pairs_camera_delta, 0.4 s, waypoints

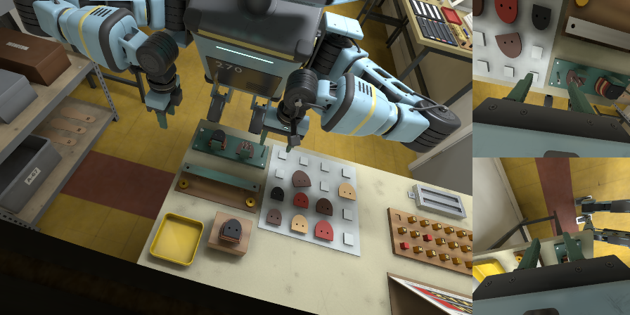R -201 -116 682, -15 52 84, 23 -80 55, 46. L 117 -39 695, -13 53 84, -96 -27 2, 70. Base. Camera 650, 15 -53 -84

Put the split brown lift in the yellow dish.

R: position x=+0 y=+0 z=+0 | L: position x=-70 y=-22 z=+16 rotation rx=-0.4 ry=-0.2 rz=+0.1
